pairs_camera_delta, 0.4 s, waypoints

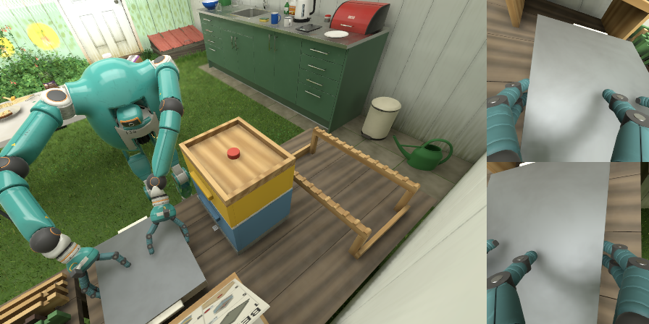R -442 393 734, 61 69 39, -65 72 -26, 96, tips 0 -57 146, 12 56 146, -12 56 147. L -272 302 799, 23 97 -8, -87 17 -46, 109, tips 0 63 145, 12 -62 147, -12 -65 146. Base. Camera 1528, -8 -71 -70

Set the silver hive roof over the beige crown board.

R: position x=+20 y=-81 z=-54 rotation rx=+0.6 ry=+0.6 rz=-2.9 grip=-19 thumb thumb_x=+0 thumb_y=+0 thumb_z=+0 index index_x=+0 index_y=-37 index_z=-2 middle middle_x=+0 middle_y=-35 middle_z=-2 | L: position x=-13 y=-69 z=-60 rotation rx=-0.3 ry=+0.5 rz=+2.5 grip=-19 thumb thumb_x=+0 thumb_y=+0 thumb_z=+1 index index_x=+0 index_y=+32 index_z=+1 middle middle_x=+0 middle_y=+44 middle_z=+0 | base forward=+0 left=+1 turn_left=+0.0
